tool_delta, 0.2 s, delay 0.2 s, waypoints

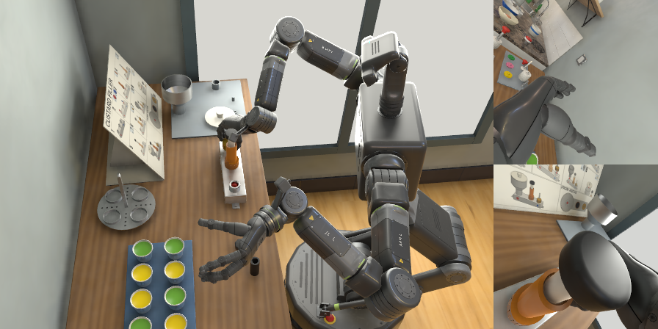R -40 1235 1242, -10 99 10, -70 -14 70, 46, tips 15 16 124, 24 76 125, 7 77 126, -10 43 56, -22 41 51. L -75 903 601, -100 -2 -9, -9 -3 100, 96, tips 15 12 123, 21 -106 124, 4 -106 125, -13 -107 122, -28 -104 102. Base. Camera 1302, 1 73 68, 100 -1 0

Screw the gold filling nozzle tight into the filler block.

R501500500500509437508t500497500i499504500m500504500r500497505l501498504 L499499500500500499500t500500500 B500500500
